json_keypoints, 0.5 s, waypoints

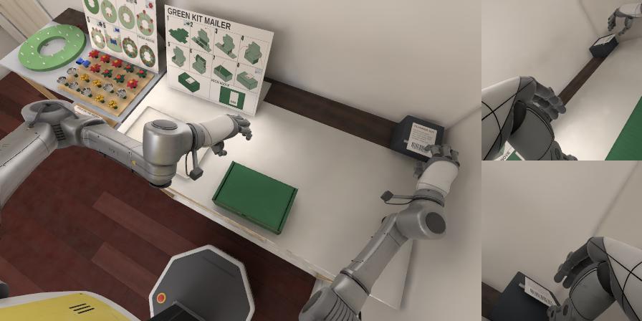R 818 -479 108, 79 -5 -62, 61 -5 79, 34, tips 14 23 134, 25 73 135, 6 74 135, -12 75 131. L 565 40 177, 23 -11 -97, -87 41 -26, 66, tips 12 -10 134, 25 -92 135, 6 -92 135, -11 -93 131. Base. Camera 319 -138 728, 34 23 -91, 47 -88 -4
{"right": {"points": [724.0, -473.3, 182.4, 801.7, -478.1, 87.2, 835.0, -480.6, 129.8], "thumb": [14.1, 23.4, 133.8], "index": [24.8, 73.4, 135.3], "middle": [6.1, 74.2, 135.2], "ring": [-11.6, 74.6, 131.3]}, "left": {"points": [536.9, 53.5, 293.4, 527.7, 57.5, 166.3, 602.5, 22.4, 188.6], "thumb": [11.9, -9.8, 134.1], "index": [24.8, -91.8, 135.4], "middle": [6.4, -91.5, 135.5], "ring": [-11.2, -92.5, 131.2]}, "base": [0.0, 0.0, 0.000]}

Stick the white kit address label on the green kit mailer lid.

{"right": {"points": [724.5, -473.0, 183.0, 804.5, -478.2, 90.8, 833.1, -480.5, 127.5], "thumb": [14.7, 26.1, 133.8], "index": [24.8, 73.8, 135.4], "ring": [-11.6, 74.5, 131.3]}, "left": {"points": [537.8, 54.0, 292.8, 528.6, 57.8, 165.8, 603.2, 22.8, 188.1], "thumb": [12.4, -10.3, 133.3], "index": [24.8, -92.0, 135.0], "middle": [6.3, -91.2, 135.6], "ring": [-11.1, -91.9, 131.1]}, "base": [0.3, 0.0, 0.000]}
